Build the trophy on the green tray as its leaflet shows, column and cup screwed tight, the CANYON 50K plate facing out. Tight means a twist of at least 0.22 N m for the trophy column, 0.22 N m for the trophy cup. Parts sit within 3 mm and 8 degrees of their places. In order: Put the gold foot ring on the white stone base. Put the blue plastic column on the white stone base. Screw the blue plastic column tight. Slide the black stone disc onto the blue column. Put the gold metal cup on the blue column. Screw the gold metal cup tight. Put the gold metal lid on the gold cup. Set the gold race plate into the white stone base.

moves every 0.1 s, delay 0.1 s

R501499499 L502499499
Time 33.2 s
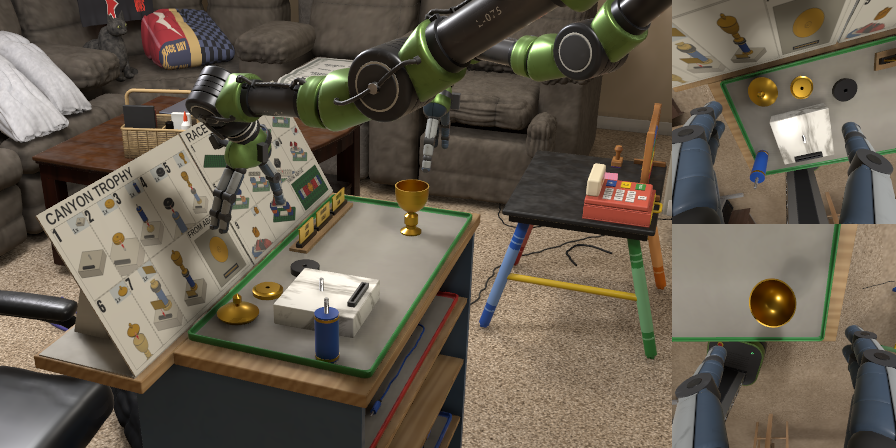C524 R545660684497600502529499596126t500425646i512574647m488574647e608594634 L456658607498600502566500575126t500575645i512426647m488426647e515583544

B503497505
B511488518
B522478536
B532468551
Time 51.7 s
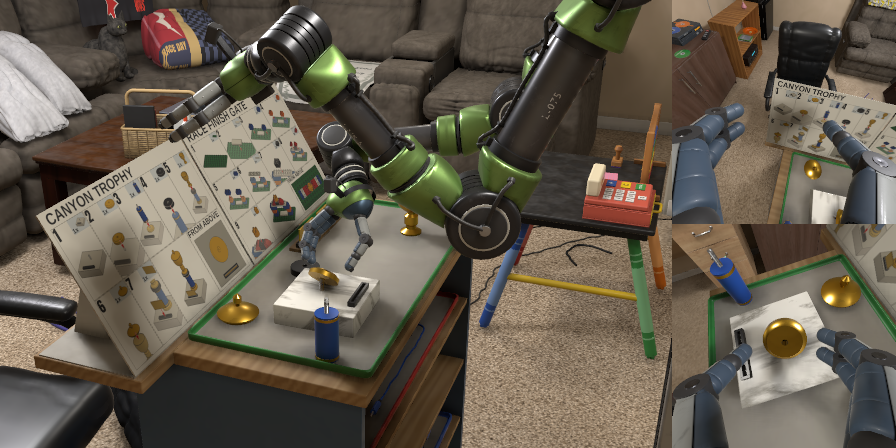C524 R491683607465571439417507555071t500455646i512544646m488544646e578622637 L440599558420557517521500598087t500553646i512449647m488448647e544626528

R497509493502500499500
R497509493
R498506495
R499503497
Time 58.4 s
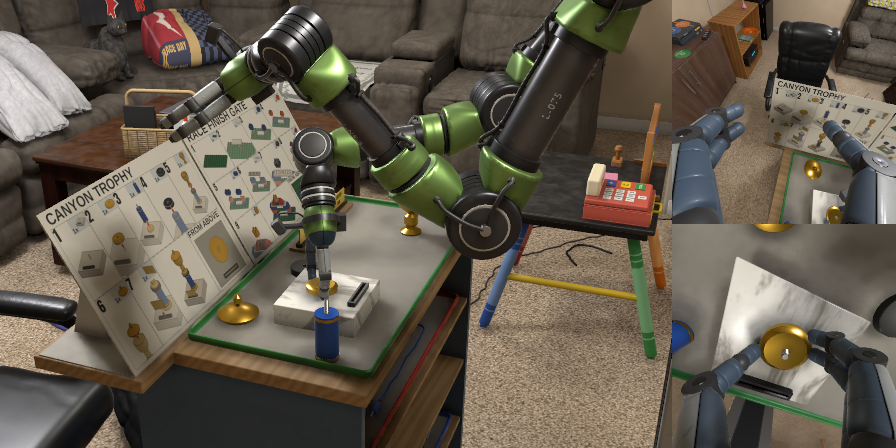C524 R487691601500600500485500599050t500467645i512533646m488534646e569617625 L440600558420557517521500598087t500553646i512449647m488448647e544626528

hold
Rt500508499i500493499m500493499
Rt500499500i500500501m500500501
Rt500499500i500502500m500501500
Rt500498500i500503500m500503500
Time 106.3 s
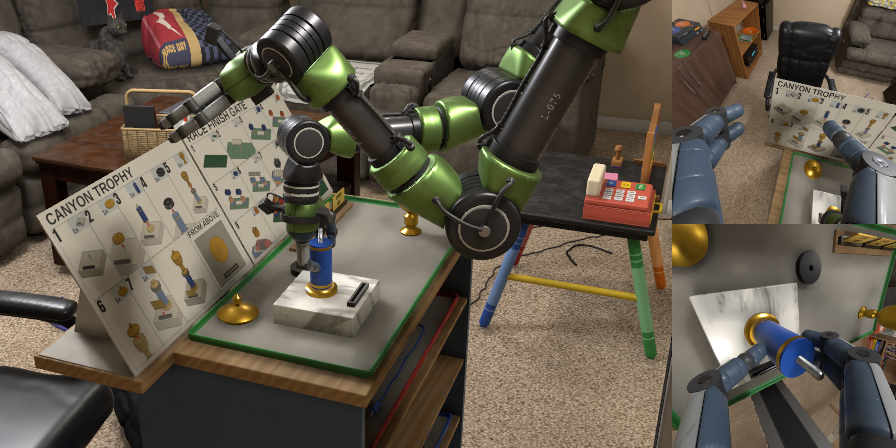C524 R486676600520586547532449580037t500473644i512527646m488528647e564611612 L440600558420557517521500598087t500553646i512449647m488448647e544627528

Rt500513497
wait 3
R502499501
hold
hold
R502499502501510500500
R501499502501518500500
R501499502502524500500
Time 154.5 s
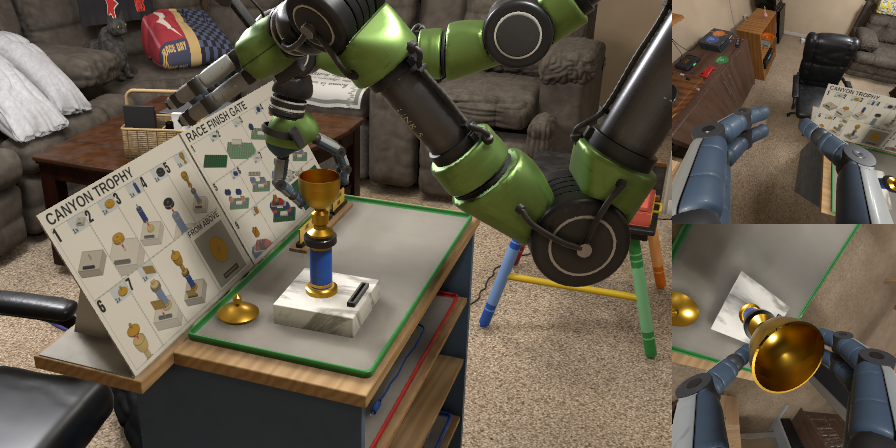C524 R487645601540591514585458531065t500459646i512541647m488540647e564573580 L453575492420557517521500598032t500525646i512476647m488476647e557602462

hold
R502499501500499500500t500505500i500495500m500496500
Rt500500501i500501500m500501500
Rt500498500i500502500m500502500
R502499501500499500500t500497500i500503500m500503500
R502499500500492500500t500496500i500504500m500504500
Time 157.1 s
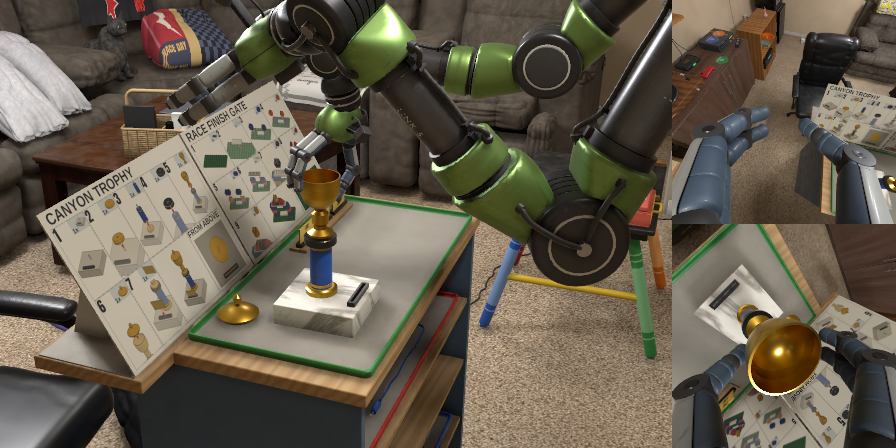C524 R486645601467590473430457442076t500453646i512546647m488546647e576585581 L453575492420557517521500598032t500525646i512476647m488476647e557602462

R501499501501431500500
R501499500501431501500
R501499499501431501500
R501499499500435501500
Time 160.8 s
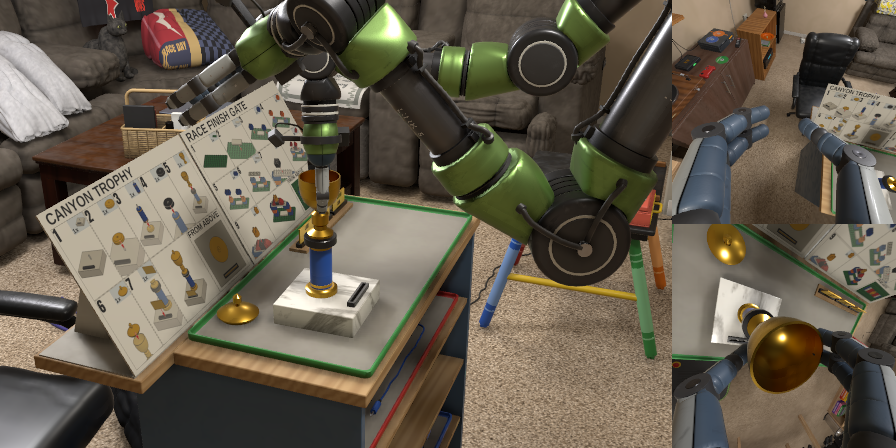C524 R487645601507590542513457590065t500457645i512540647m488539646e571582576 L453574492420557517521500598032t500525646i512476647m488476647e557601462

R499499500500569501500
R499499501500568501500t500511499i500491499
R499499501500561501500
R500499501500550501500
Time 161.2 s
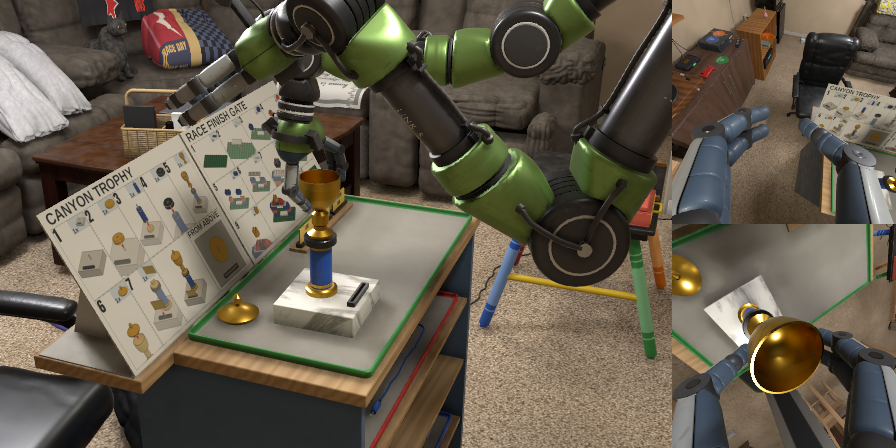C524 R487645601532590528568457559065t500458645i512541647m488539646e566577578 L453575492420557517521500598032t500525646i512476647m488476647e557601462

R500498501500531501500
hold
hold
R501498501501501500500
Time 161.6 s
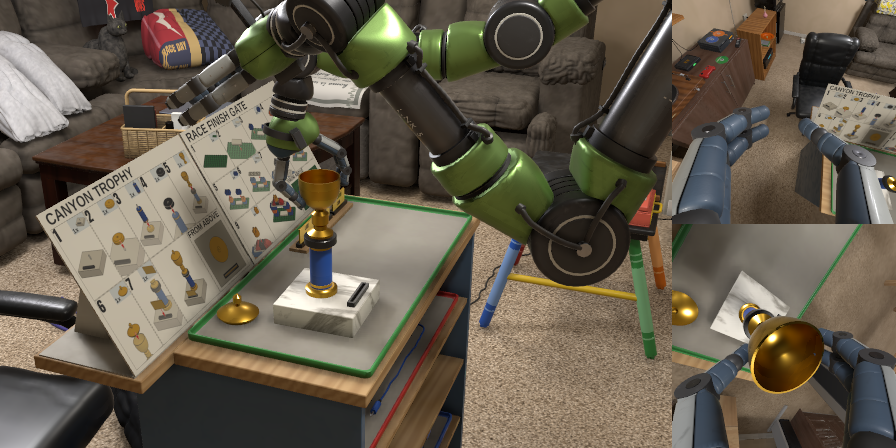C524 R487645601539591514585458532065t500458645i512541647m488539646e564574579 L453574492420557517521500598032t500525646i512476647m488476647e557602462

hold
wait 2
R501498501500499500500t500505500i500495500m500496500
Rt500499500i500500501m500499500
Rt500498500i500502500m500501500
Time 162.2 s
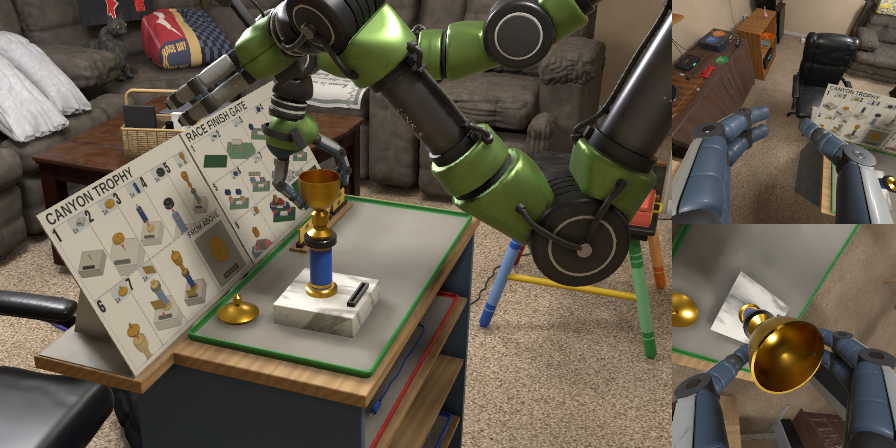C524 R487645601540591514585458531066t500458645i512541647m488540646e564574579 L453574492420557517521500598032t500525646i512476647m488476647e557602462

R502499501500496500500t500497500i500503500m500503500
R502499501500485500500t500496500i500503500m500504500
R503499500500471500500i500503500
R503499499500454500500
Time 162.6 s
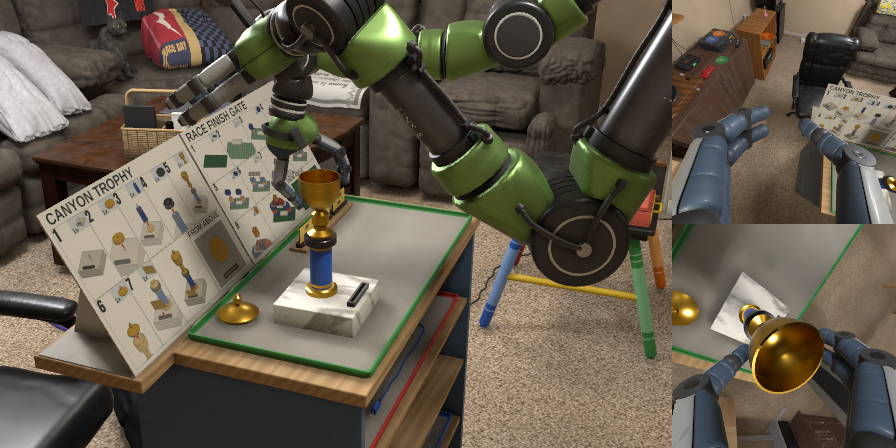C524 R487645601539591516583458535071t500455645i512544647m488543647e564574579 L453575492420557517521500598032t500525646i512476647m488476647e557601462

R504499499500442500500m500502500
R504499499500434500500
R504500499500431500500
R503500499500430500500
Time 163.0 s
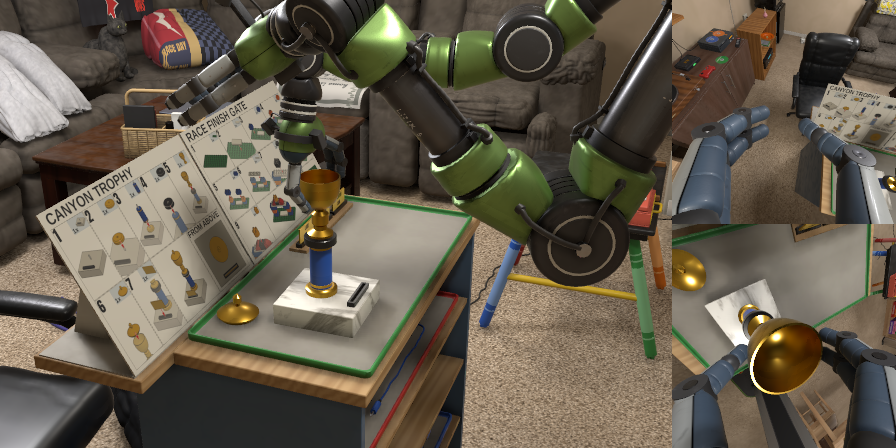C524 R487645601518590539539457582076t500453645i512546647m488545647e570581577 L453575492420557517521500598032t500525646i512476647m488476647e557602462

R502499500499431500500
R502499500499431500500
R502500501499431500500
R502500501500430500500
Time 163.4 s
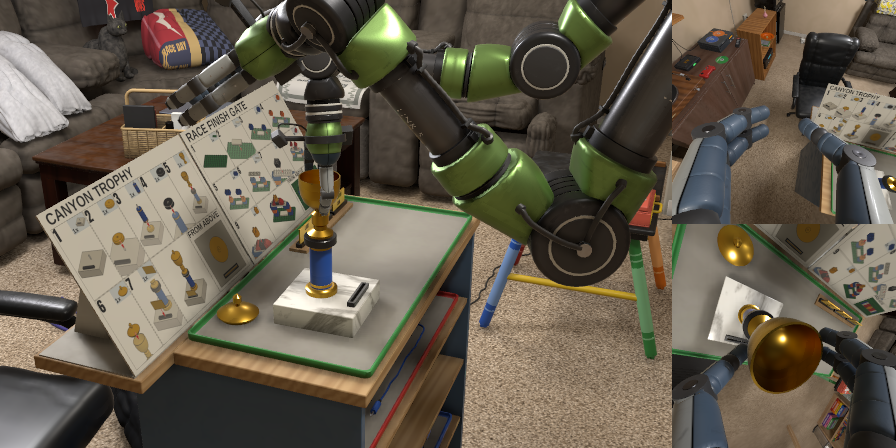C524 R487645601484591539466458584076t500453645i512546647m488545647e576586576 L453575492420557517521500598032t500525646i512476647m488476647e557602462

R502499501500430500500
R502499501500431500500
R502499500500431500500
R502499500500431500500
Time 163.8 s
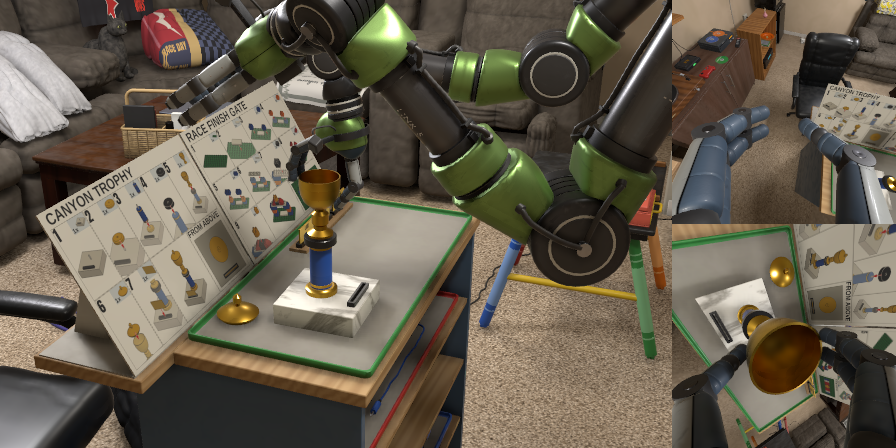C524 R486645601462590518419457540076t500453645i512546647m488545647e578588577 L453574492420557517521500598032t500525646i512476647m488476647e557602462

R502499501500430500500
R501499501500430500500
R501499501501430500500
R501500501501430500500
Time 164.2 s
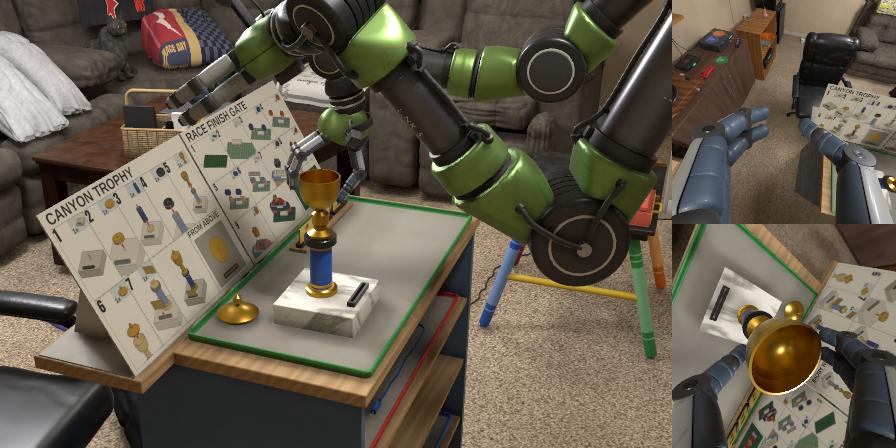C524 R486645601462590480420457458076t500453645i512546647m488545647e576586581 L453574492420557517521500598032t500525646i512476647m488476647e557601462

R501499501501430500500
R501499500500430500500
R501499500500431501500
R501499500500431501500
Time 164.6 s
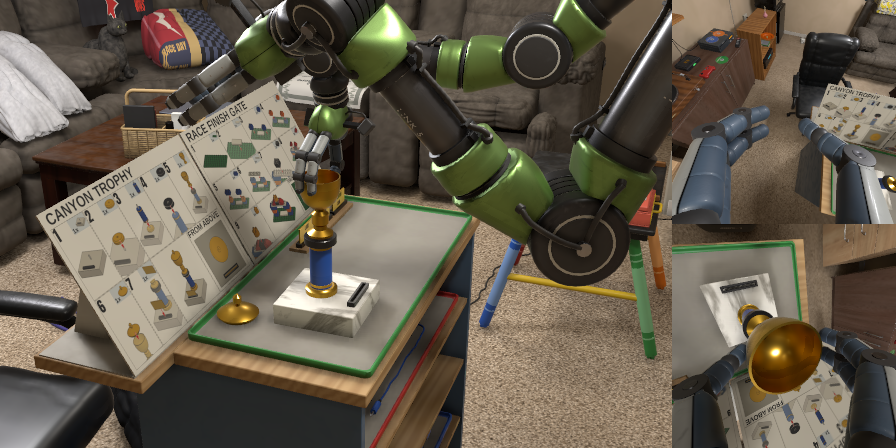C524 R487645600490590459477457412076t500453645i512546647m488545647e571580583 L453575492420557517521500598032t500525646i512476647m488476647e557602462

R501499500501432501500
R501499500501440501500
R501498500501451501500
R501498500500469501500
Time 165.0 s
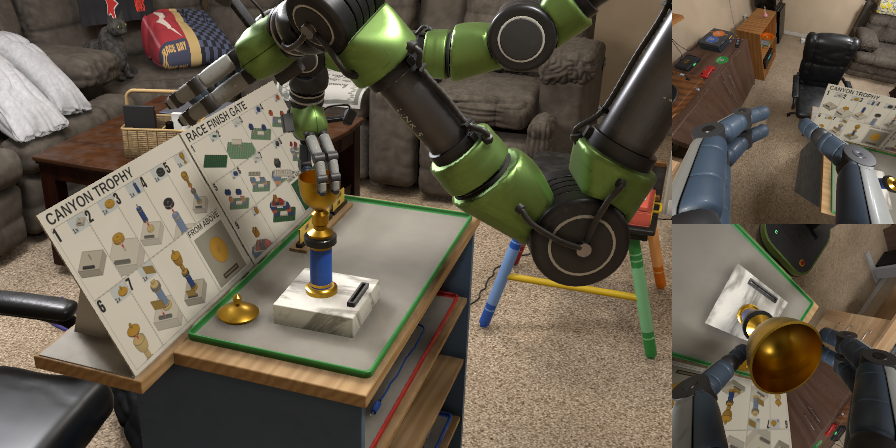C524 R487645600522590463545457421076t500453645i512546647m488545647e566574583 L453575492420557517521500598032t500525646i512476647m488476647e557602462

hold
hold
R502499500
hold
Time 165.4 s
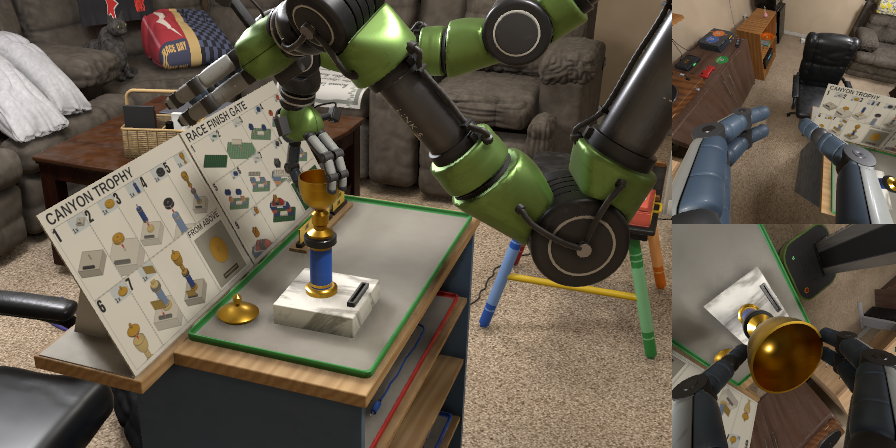C524 R487645601528591468560458432076t500453645i512546647m488545647e565574583 L453575492420557517521500598032t500525646i512476647m488476647e557602462

hold
Rt500505500i500496500m500495500
hold
Rt500505500m500495500
R502499500500503500500t500501500i500496500m500497500
R503499500500514500500t500507500i500496500m500496500
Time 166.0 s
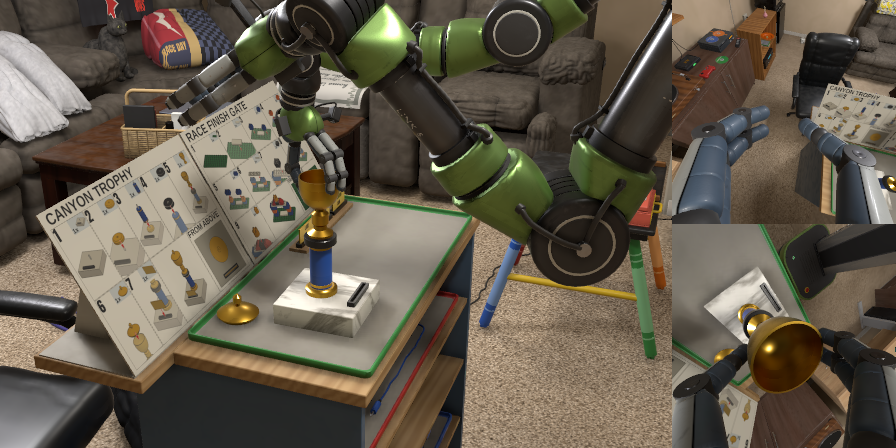C524 R487645601528591468560458432069t500456645i512543647m488541647e565574583 L453575492420557517521500598032t500525646i512476647m488476647e557602462

R503499500500528500500t500516498i500489499m500489499
R503499500500545500500t500525495i500483497m500483497
R504499500500558499500t500522496i500486498m500485498
R504499500500566499500t500520497
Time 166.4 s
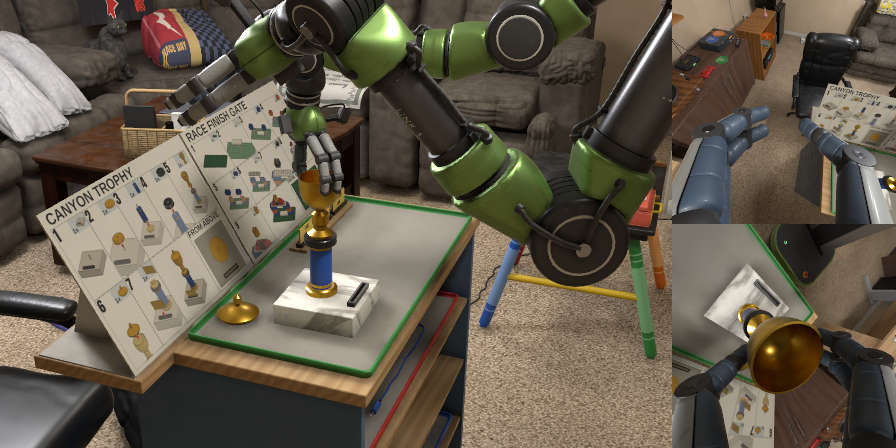C524 R487645601514591460531458415064t500458645i512539647m488539646e568577583 L453575492420557517521500598032t500525646i512476647m488476647e557602462

R504498499500569499500t500516498i500490499m500489499
R504498499500570499500t500512499i500493499m500492499
R504498498500570499500t500510499i500495499m500493499
R503499498500570499500t500509500i500496500m500494500
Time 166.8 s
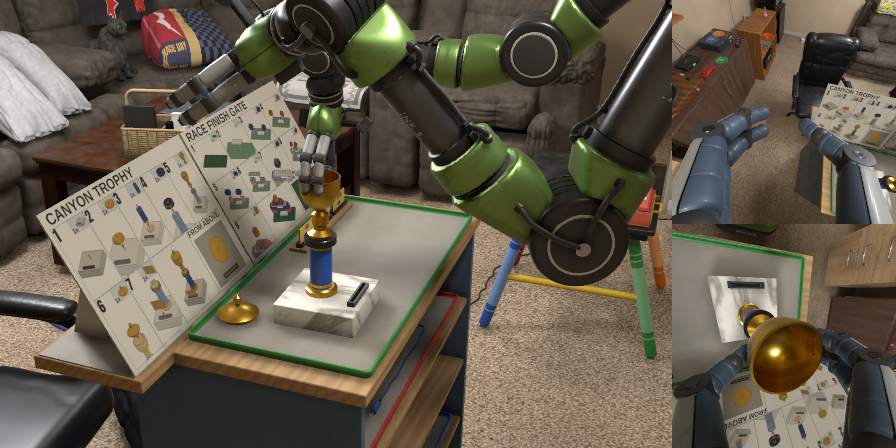C524 R487645601481591463459458419064t500458645i512540647m488539646e574584582 L453574492420557517521500598032t500525646i512476647m488476647e557602462

R503499498499570500500m500495500
R503499497499569500500
R502499497499569500500t500511499i500494499m500494499
R501499497499569499500t500512499i500493499m500492499
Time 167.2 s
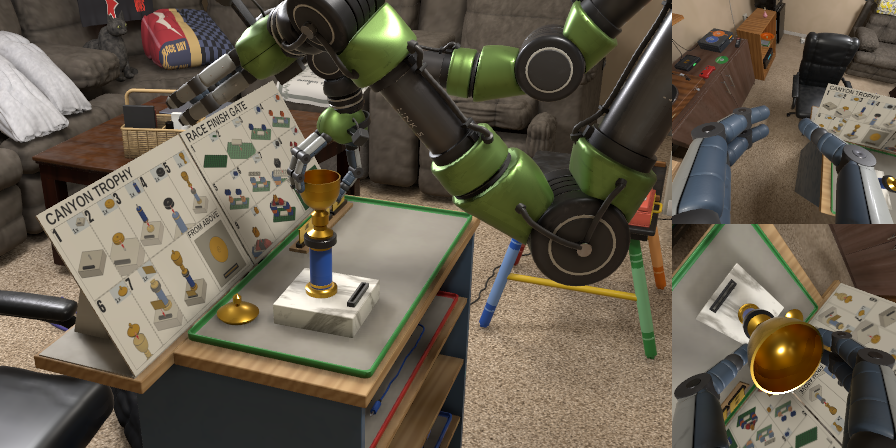C524 R487645601459590489413457476065t500458646i512540647m488539647e578588579 L453574492420557517521500598032t500525646i512476647m488476647e557602462

R501499497499570500500
R501499497499570500500
R500499497499570500500
R500499497499569500500
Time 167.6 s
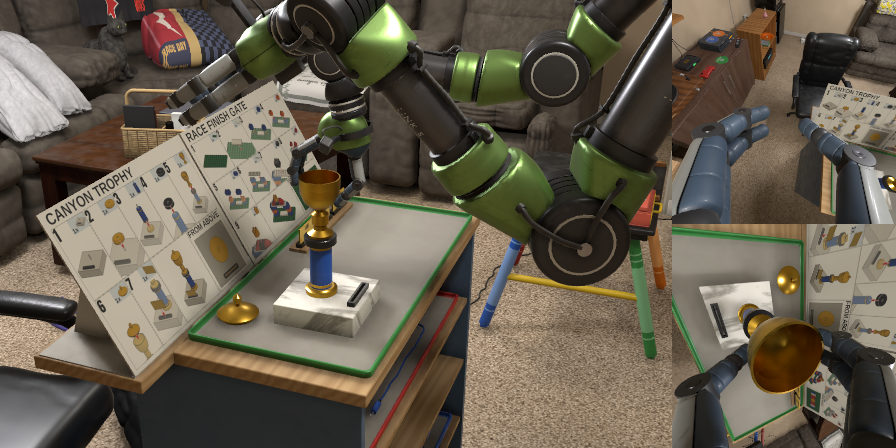C524 R487645601464591523424458548065t500458646i512540647m488539647e577587577 L453574492420557517521500598032t500525646i512476647m488476647e557601462

R499499498500569500500t500510499i500494500m500493500
R499499498500570501500
R499499499500570501500
R499499499500570501500m500493499
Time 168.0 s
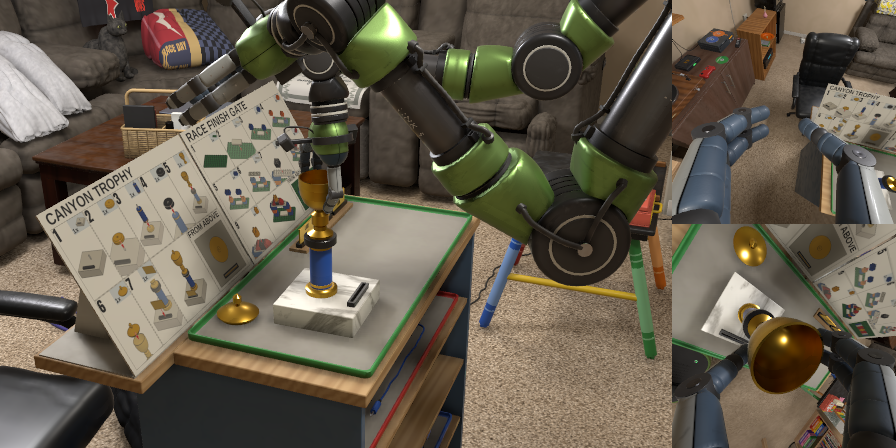C524 R487645601493590542484457589065t500458645i512540647m488539647e572583576 L453574492420557517521500598032t500525646i512476647m488476647e557601462

R499499500499570501500i500494499
R499499501500570501500
R500499501500568501500
R500499501500560501500
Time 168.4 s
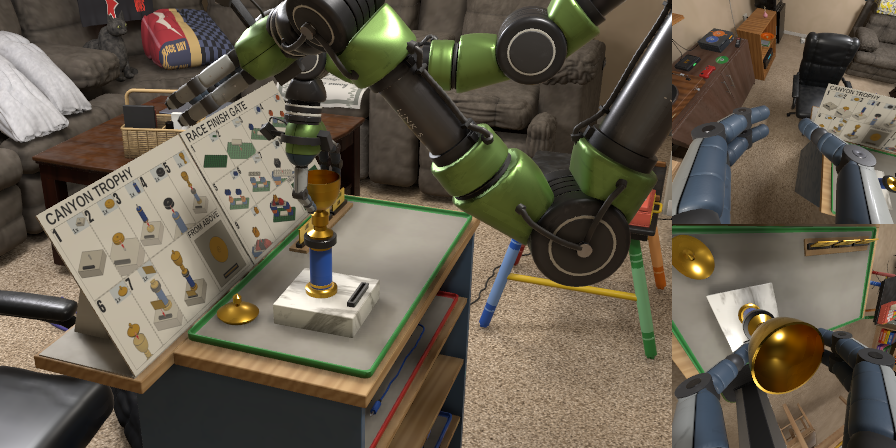C524 R487646601527590533556457571065t500458645i512541647m488540647e566577578 L453575492420557517521500598032t500525646i512476647m488476647e557601462

R500499501500549501500
R501498501500531500500
hold
hold
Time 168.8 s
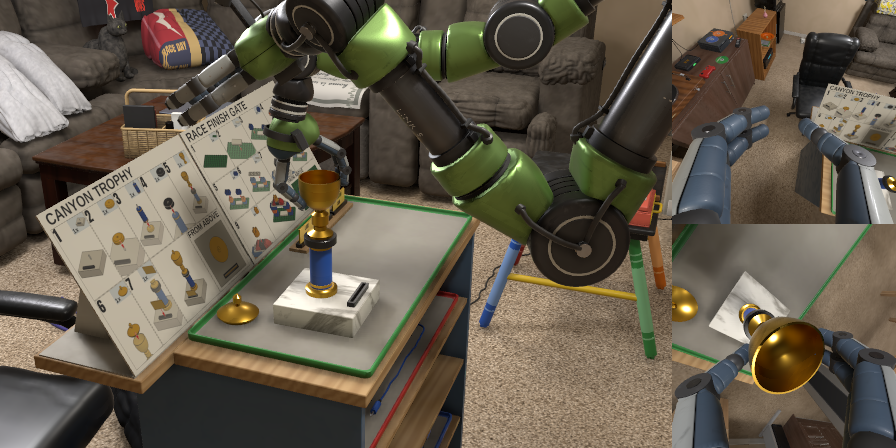C524 R487646601539591516584458535065t500459645i512541647m488540647e564574579 L453575492420557517521500598032t500525646i512476647m488476647e557602462

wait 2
Rt500507500i500495500m500494500
Rt500502500i500498500m500498500
Rt500499500i500501500m500501500
R502499500500497500500t500498500i500502500m500502500
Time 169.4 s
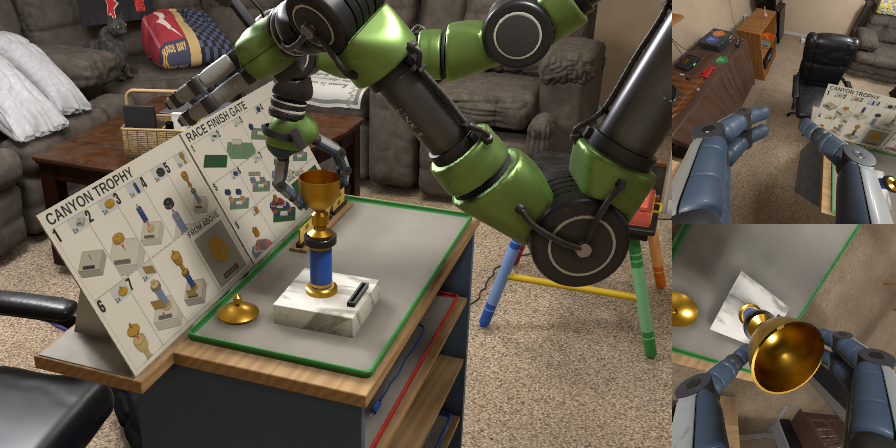C524 R487645601540591514585458532066t500458646i512541647m488540647e564574579 L453575492420557517521500598032t500525646i512476647m488476647e557602462

R502499500500486500500t500497500i500504500m500504500
R502499500500472500500t500496500i500505500m500504500
R503499499500455501500i500503500m500504500
R504500499500442501500
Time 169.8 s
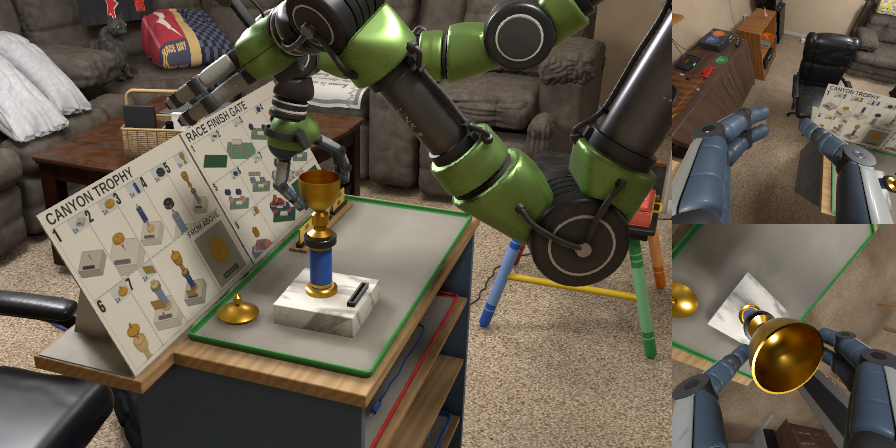C524 R487645601534591525573458554074t500454646i512546647m488544647e565575578 L453575492420557517521500598032t500525646i512476647m488476647e557602462

R504500499500434500500
R503499499500431500500
R502499499500430500500
R502499500500430500500
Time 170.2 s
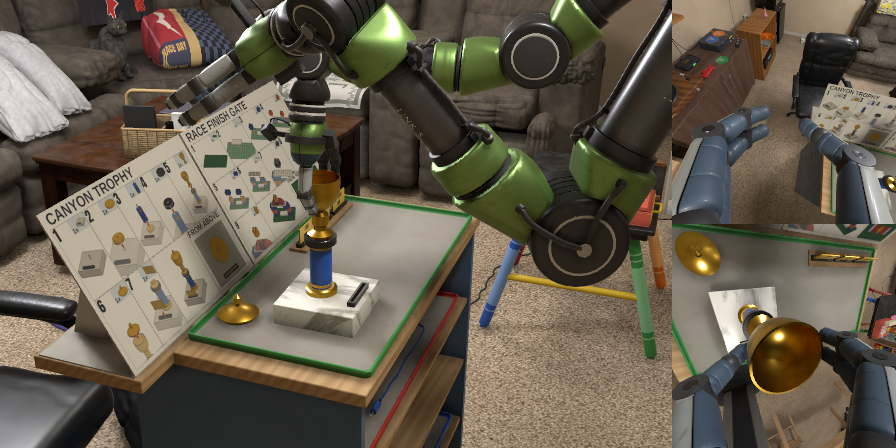C524 R487645601505590542512457590076t500453645i512546647m488546647e571582576 L453574492420557517521500598032t500525646i512476647m488476647e557602462

R502500500500430500500
R503500501500431500500
R503500501500431500500
R502499501500431500500
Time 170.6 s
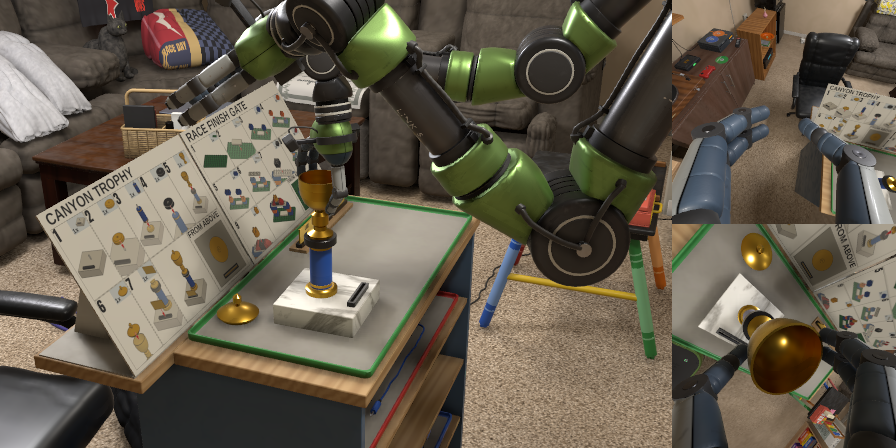C524 R487645601476590535449457575076t500453645i512546647m488546647e576586576 L453575492420557517521500598032t500525646i512476647m488476647e557602462

R502499501500430499500
R501499501500430499500
R502499500500430499500
R501499501500431500500
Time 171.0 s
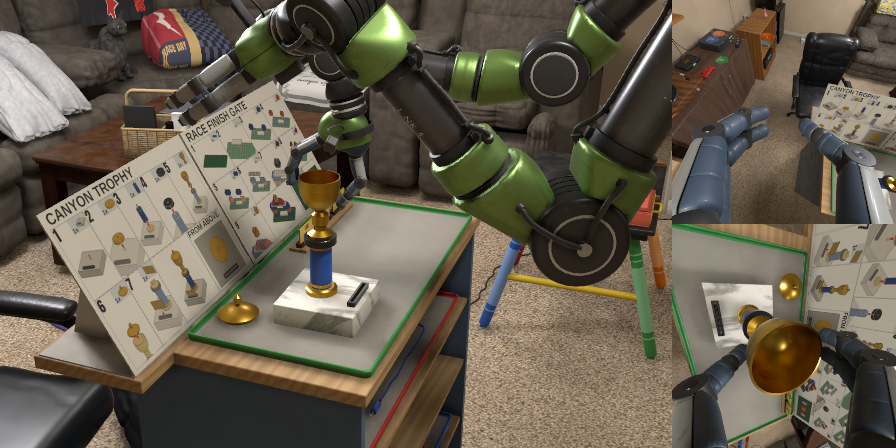C524 R486645601458591502410458503076t500453645i512546647m488546647e578588578 L453574492420557517521500598032t500525646i512476647m488476647e557601462

R501499501500431500500
R501499501500430500500
R502499500500430500500
R501499500500430500500
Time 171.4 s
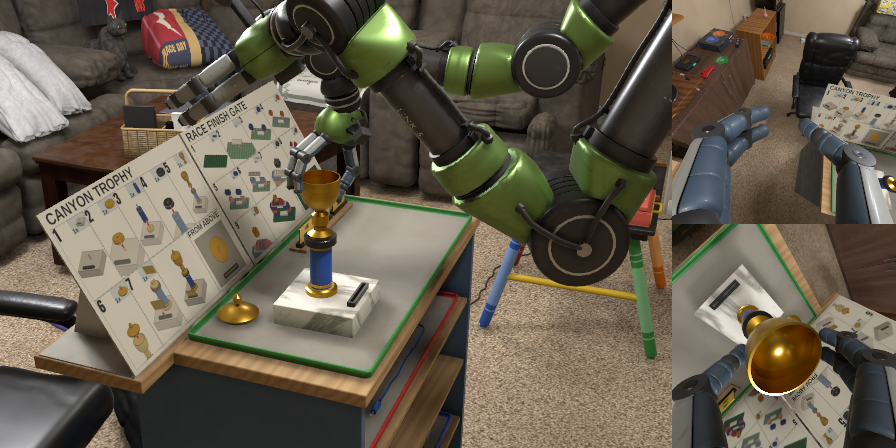C524 R486645601470590469437457435076t500453645i512546647m488546647e575584581 L453574492420557517521500598032t500525646i512476647m488476647e557601462

R501500500501430501500
R501499500501430501500
R501499500501431501500
R501499500500432501500
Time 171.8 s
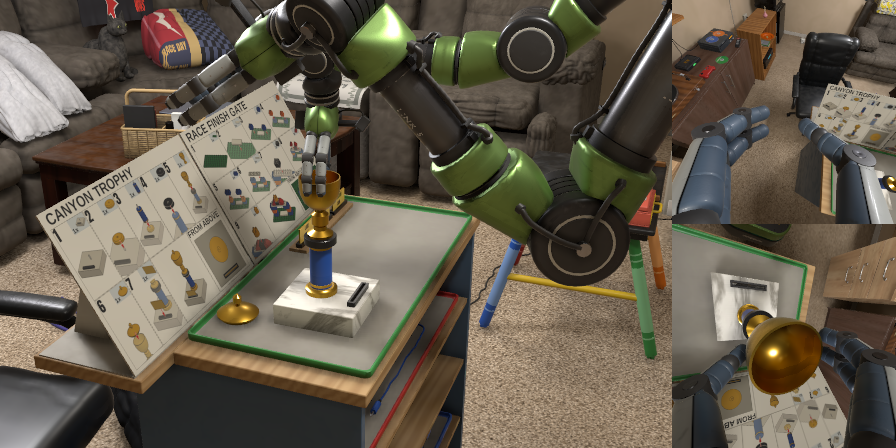C524 R487645600503590457506457410076t500453645i512546647m488546647e569578583 L453575492420557517521500598032t500525646i512476647m488476647e557602462

R501499500500440501500
R501498500501451501500
R501498500501469501500
hold
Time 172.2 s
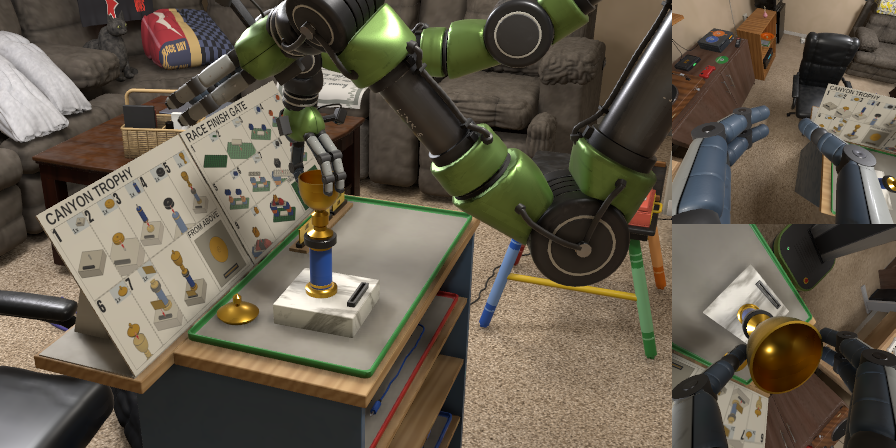C524 R487645600527591467557458430076t500453645i512546647m488546647e565574583 L453575492420557517521500598032t500525646i512476647m488476647e557602462

hold
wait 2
Rt500504500i500496500m500496500
Rt500505500i500495500m500495500
R502499500500501500500t500505500
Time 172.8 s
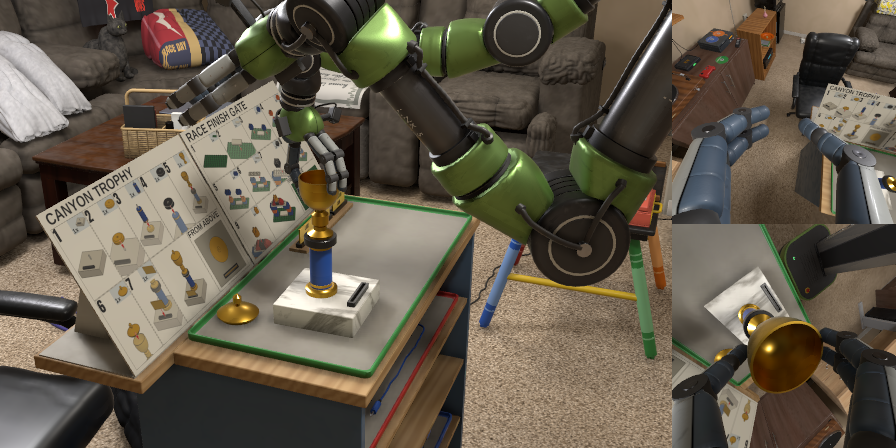C524 R487645601528591468560458432075t500453645i512545647m488545647e565574583 L453575492420557517521500598032t500525646i512476647m488476647e557602462

R502499500500503500500t500501500i500499500m500499500
R503499500500514500500t500508499i500495499m500495499
R503499500500527500500t500517498i500488499m500488499
R503500501500544500500t500525495i500482497m500482497
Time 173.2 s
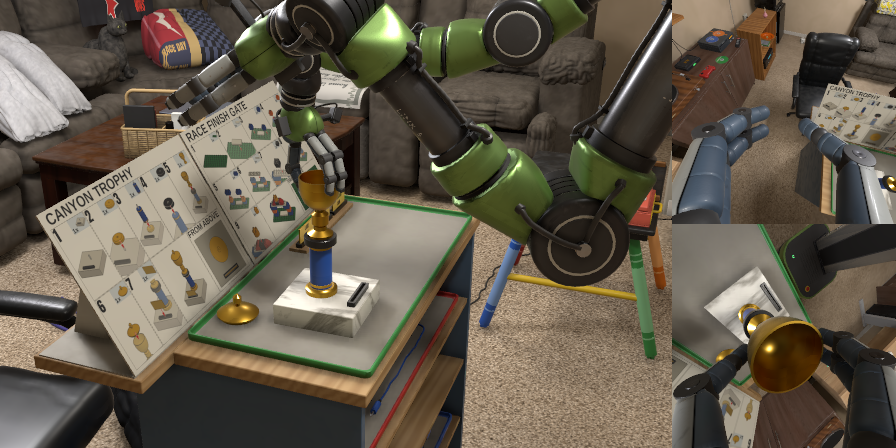C524 R487645600525591466554458427067t500457645i512541646m488540646e566575583 L453575492420557517521500598032t500525646i512476647m488476647e557602462

R504499501500557500500t500521496i500486498m500486498
R504499500500565499500t500519497
R504499500499567499500t500515498i500490499m500490499
R504499499499567499500t500512499i500492499m500493499
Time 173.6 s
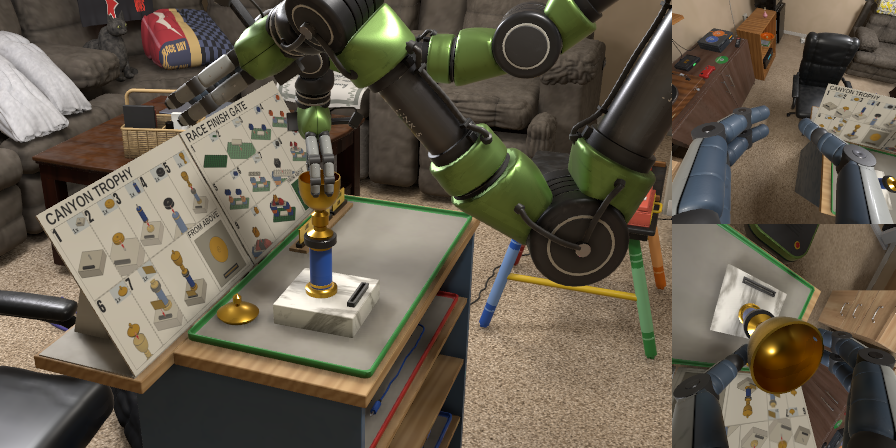C524 R487646601502591458506458409064t500458645i512540646m488539646e570579583 L453575492420557517521500598032t500525646i512476647m488476647e557602462

R504499498500568499500t500510500i500494500m500494500
R504499498500568499500t500508500i500495500m500495500
R503499497499568499500
R503499497499567500500
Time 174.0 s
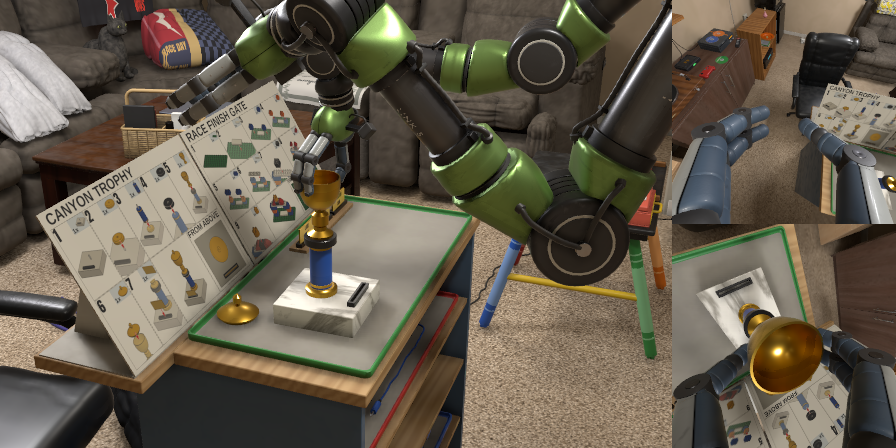C524 R487646601471591470438458433065t500458645i512540647m488539647e575585581 L453574492420557517521500598032t500525646i512476647m488476647e557602462

R502499497499567500500t500511499i500493499m500494499
R502499497499567500500m500493499
R501499497499568500500
R501499497499568500500
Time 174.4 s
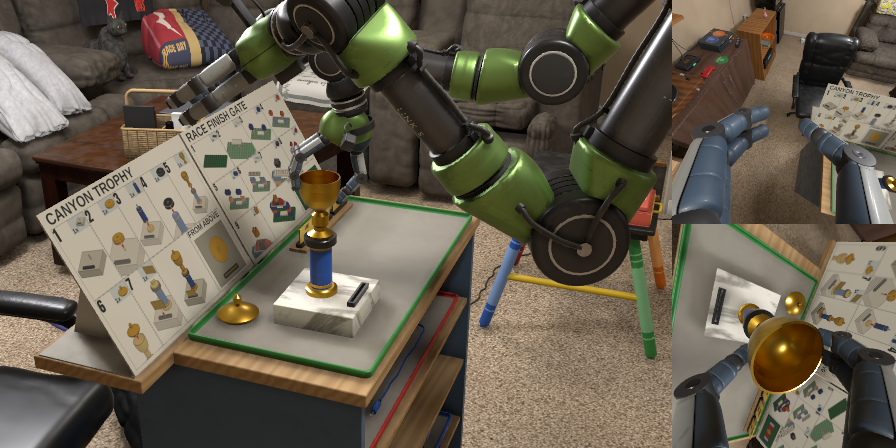C524 R487646601458591504410458507065t500458645i512540647m488540646e578588578 L453574492420557517521500598032t500525646i512476647m488476647e557602462

R500499497499568500500
R500499497499568500500
R499499497499568500500t500510500m500494500
R499499498500568500500i500494500
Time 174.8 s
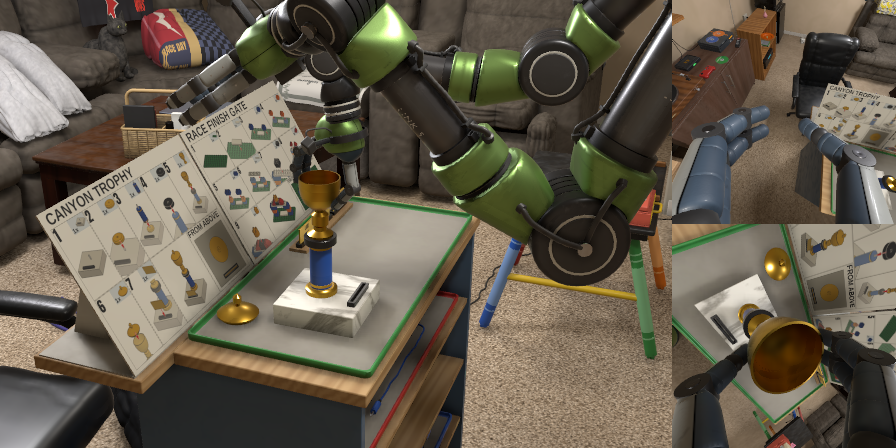C524 R487646601474591533443458571065t500458645i512540646m488540646e576586576 L453574492420557517521500598032t500525646i512476647m488476647e557601462

R499499498500567501500
R499499499500561501500t500509499
R499499500500554501500
R499499500500548501500t500510499i500491499m500492499
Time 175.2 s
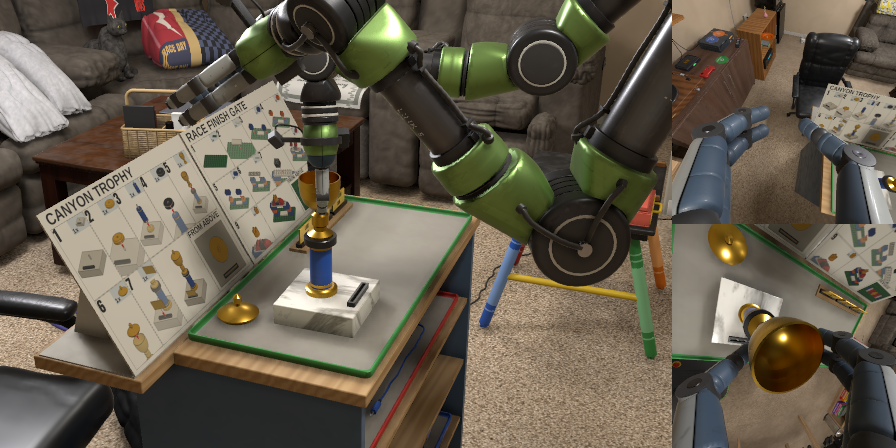C524 R487646601501591542501457591065t500458646i512541647m488540647e572583576 L453574492420557517521500598032t500525646i512476647m488476647e557601462

R499499501500544501500
R500499501500540501500
R500499501500535501500
R500499501500527500500
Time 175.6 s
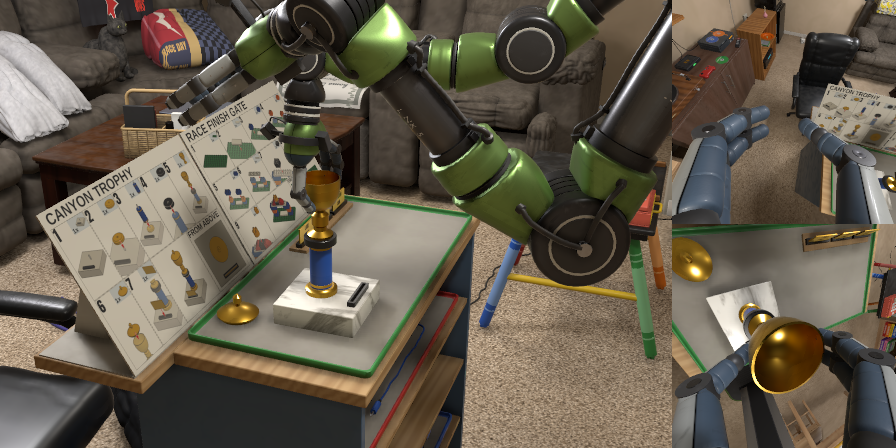C524 R487646601525591534552458574065t500459645i512541647m488540647e567578578 L453574492420557517521500598032t500525646i512476647m488476647e557601462

R501499501501519500500
Rt500509499i500492499
R501498500501505501500
hold
